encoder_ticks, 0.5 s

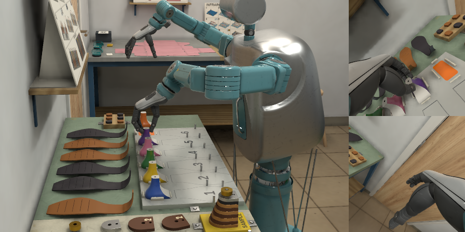R joints 114 81 -70 117 82 -85 36, 502 -378 210, 0 0 -100, 100 0 0, 96, tips 15 -12 123, 24 105 124, 6 106 125. L joints 117 49 -104 130 55 -75 88, 516 164 68, 2 -3 -100, -100 1 -2, 16, tips 14 -30 125, 24 -60 126, 6 -61 126. Torso joints 166. Base. Camera 600 1602 602, -12 -94 -32, -99 12 2
3346,2965,1249,3383,2982,1084,2460,96,15,-12,123,24,105,124,6,106,125,3383,2610,866,3525,2670,1196,3044,16,14,-30,125,24,-60,126,6,-61,126,166,0,0,2048

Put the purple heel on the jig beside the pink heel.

3346,2965,1249,3382,2982,1084,2460,96,15,-12,123,24,105,124,6,106,125,3383,2610,866,3525,2670,1196,3044,33,14,-22,125,24,-71,126,6,-71,126,166,0,0,2048
